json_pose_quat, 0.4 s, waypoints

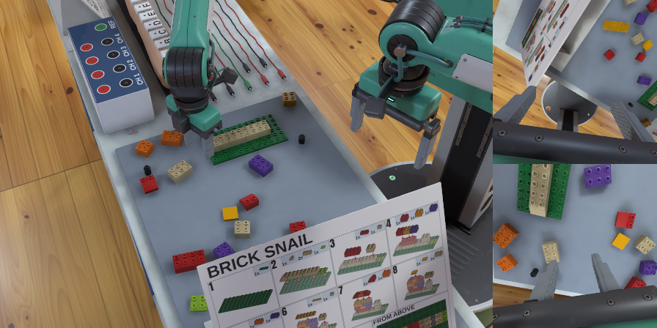R 610 -329 137, -1 0 -100, 0 100 0, 49. L 522 46 348, 0 0 -100, 0 -100 0, 110. Base. Camera 1116 339 1020, -46 -48 -75, -69 72 -3
{"right": {"position": [0.610, -0.329, 0.137], "rotation": [0.004, 0.002, -1.000, -0.001], "gripper": 0.049}, "left": {"position": [0.522, 0.046, 0.348], "rotation": [0.001, -1.000, 0.000, -0.002], "gripper": 0.110}, "base": [0.000, 0.000, 0.000]}

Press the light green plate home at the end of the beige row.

{"right": {"position": [0.609, -0.327, 0.138], "rotation": [0.006, 0.002, -1.000, 0.000]}, "left": {"position": [0.522, 0.048, 0.348], "rotation": [0.001, -1.000, -0.001, 0.001]}, "base": [0.008, -0.025, 0.052]}
